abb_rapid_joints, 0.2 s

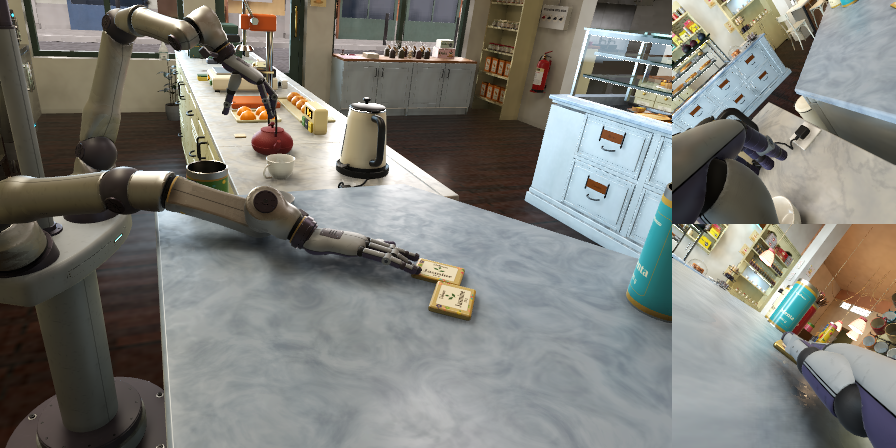R joints 1 68 37 -69 15 53, 884 -291 956, 49 -6 -87, 86 -11 49, 27, tips 61 114 82, 33 157 108, 6 158 122, -22 160 106. L joints -27 7 99 -46 57 50, 491 220 1149, 0 0 -100, -99 -17 0, 106, tips 17 12 136, 28 -115 137, 5 -116 138, -18 -116 134. Camera 903 -1116 1473, -10 90 -43, 99 14 6
T_ROB_R: MoveAbsJ [0.5,67.8,37.2,-69.0,14.7,52.5], vmax, fine, tool0;
T_ROB_R: g_MoveTo 26.7;
T_ROB_R: Set_thumb [60.8,114.4,82.0];
T_ROB_R: Set_index [33.2,156.7,108.3];
T_ROB_R: Set_middle [5.5,158.4,121.7];
T_ROB_R: Set_ring [-22.3,160.5,105.7];
T_ROB_L: MoveAbsJ [-26.9,6.8,99.3,-45.7,57.0,49.8], vmax, fine, tool0;
T_ROB_L: g_MoveTo 105.6;
T_ROB_L: Set_thumb [16.5,12.0,135.7];
T_ROB_L: Set_index [28.4,-114.6,137.4];
T_ROB_L: Set_middle [5.5,-115.8,137.9];
T_ROB_L: Set_ring [-17.6,-116.0,133.9];

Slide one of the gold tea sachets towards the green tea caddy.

T_ROB_R: MoveAbsJ [-0.6,70.8,30.5,-56.8,18.6,40.8], vmax, fine, tool0;
T_ROB_R: g_MoveTo 23.2;
T_ROB_R: Set_thumb [60.9,114.6,82.1];
T_ROB_R: Set_index [32.7,157.1,108.4];
T_ROB_R: Set_middle [5.5,152.0,127.7];
T_ROB_R: Set_ring [-22.5,160.6,105.5];
T_ROB_L: Set_thumb [16.7,11.3,136.4];
T_ROB_L: Set_index [28.0,-114.3,137.3];
T_ROB_L: Set_middle [5.5,-116.3,137.9];
T_ROB_L: Set_ring [-17.5,-116.0,134.0];
